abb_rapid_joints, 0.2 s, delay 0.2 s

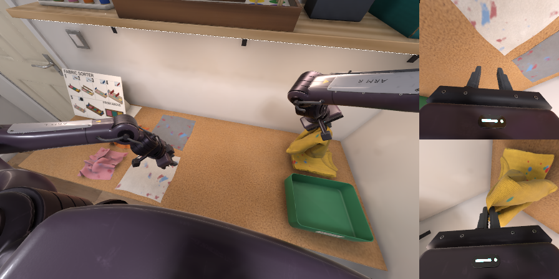R joints 116 20 -139 85 -81 -16 133, 614 -341 286, 36 -69 -63, -13 63 -76, 4. L joints 95 81 -121 129 -50 -19 79, 377 262 131, 26 -17 -95, 75 65 9, 36. Torso joints 790. Base. Camera 127 20 712, 57 15 -81, 26 -97 0
T_ROB_R: MoveAbsJ [115.8,19.9,-138.5,84.8,-80.9,-15.6,133.2], vmax, fine, tool0;
T_ROB_R: g_MoveTo 3.6;
T_ROB_L: MoveAbsJ [95.0,81.4,-121.5,129.2,-49.5,-18.7,79.0], vmax, fine, tool0;
T_ROB_L: g_MoveTo 36.1;
Set_torso [790.2];
Set_base [0.0,0.0,0.0];

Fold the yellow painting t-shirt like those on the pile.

T_ROB_R: MoveAbsJ [115.6,24.0,-140.9,82.3,-79.1,-17.5,129.4], vmax, fine, tool0;
T_ROB_R: g_MoveTo 2.3;
Set_base [-0.2,0.1,0.0];
